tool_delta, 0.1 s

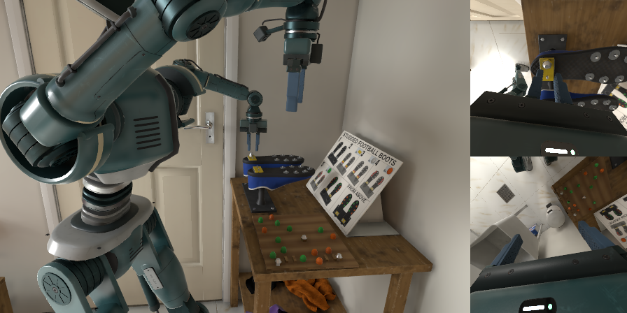R 128 95 656, 0 100 0, 28 0 96, 110. L 84 385 1267, 1 100 0, 99 -1 -12, 22. Base. Camera 583, 1 32 95, 100 -2 0

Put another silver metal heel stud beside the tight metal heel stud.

R499500501 L458522486501500491506 B500500500
